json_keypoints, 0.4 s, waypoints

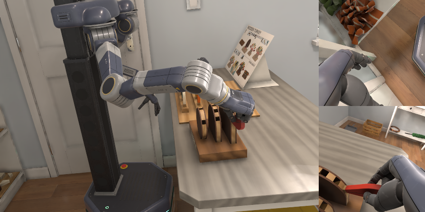R 563 -485 914, 2 42 -91, 99 11 7, 3, tips 14 34 124, 16 59 126, 6 45 63, -10 43 56, -22 42 51. L 92 359 563, -42 0 -91, -91 0 42, 96, tips 15 12 123, 21 -106 124, 4 -106 125, -13 -107 122, -28 -104 102. Base. Camera 469 -1275 1310, -17 90 -40, 99 13 -11
{"right": {"points": [561.4, -535.6, 1022.9, 551.9, -486.6, 913.1, 574.9, -484.0, 914.7], "thumb": [14.5, 33.9, 124.1], "index": [15.7, 59.1, 125.9], "middle": [6.4, 45.2, 63.0], "ring": [-10.2, 43.4, 55.5], "little": [-21.9, 42.0, 50.8]}, "left": {"points": [142.7, 358.9, 671.5, 39.5, 359.0, 587.1, 144.7, 359.2, 538.2], "thumb": [15.1, 12.1, 123.1], "index": [21.1, -105.7, 124.2], "middle": [4.0, -106.2, 125.3], "ring": [-12.5, -106.9, 121.5], "little": [-28.1, -104.4, 102.2]}, "base": [0.0, 0.0, 0.000]}

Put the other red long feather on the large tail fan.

{"right": {"points": [561.7, -538.9, 1061.6, 544.5, -490.9, 951.3, 583.0, -486.5, 954.0], "thumb": [15.3, 23.3, 124.0], "index": [14.8, 70.8, 124.8], "middle": [6.4, 44.2, 68.2], "ring": [-10.2, 40.8, 60.3], "little": [-21.4, 39.9, 54.4]}, "left": {"points": [142.6, 359.0, 671.5, 39.4, 359.1, 587.1, 144.6, 359.2, 538.2]}, "base": [0.0, 0.1, 0.000]}
